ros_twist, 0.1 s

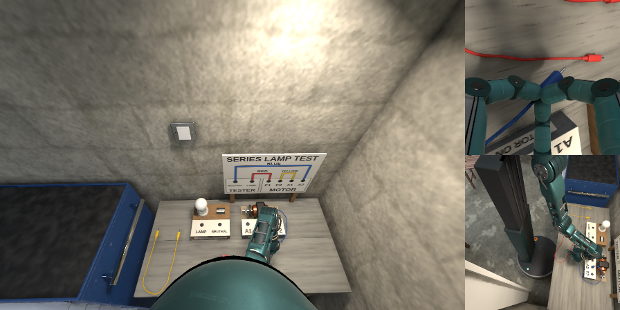R 321 -91 54, -16 43 -89, 65 73 23, 2, tips 0 -10 136, 6 4 133, -10 6 136. Base. Camera 109 -1 954, 67 1 -74, 1 -100 0

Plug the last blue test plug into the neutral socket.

twist: {linear: {x: 0.091, y: 0.132, z: 0.063}, angular: {x: -0.78, y: -0.38, z: 0.49}}
gripper: {position: 0.000}
thumb: {thumb_x: 0.000, thumb_y: 0.000, thumb_z: 0.000}
index: {index_x: 0.000, index_y: 0.000, index_z: 0.000}
middle: {middle_x: 0.000, middle_y: 0.000, middle_z: 0.000}
cmd_vel: {linear: {x: 0.000, y: 0.000}, angular: {z: 0.00}}
